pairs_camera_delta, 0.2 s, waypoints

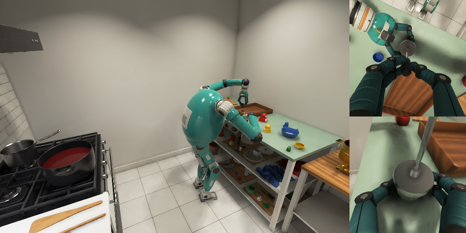R 699 28 1776, -8 15 99, 97 -24 11, 54, tips 0 -28 145, 12 48 147, -12 39 147. L 700 -120 1716, 4 91 40, -66 -28 70, 6, tips 0 12 144, 12 -11 146, -12 -10 146. Base. Camera 795, -4 -91 -40

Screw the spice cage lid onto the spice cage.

R: position x=+0 y=+0 z=+0 grip=-15 thumb thumb_x=+0 thumb_y=+19 thumb_z=-6 middle middle_x=+0 middle_y=-27 middle_z=-6 | L: position x=+0 y=-2 z=-1 rotation rx=-0.4 ry=-9.7 rz=-4.3 grip=+7 thumb thumb_x=+0 thumb_y=+4 thumb_z=+0 index index_x=+0 index_y=-4 index_z=+0 middle middle_x=+0 middle_y=-4 middle_z=+0
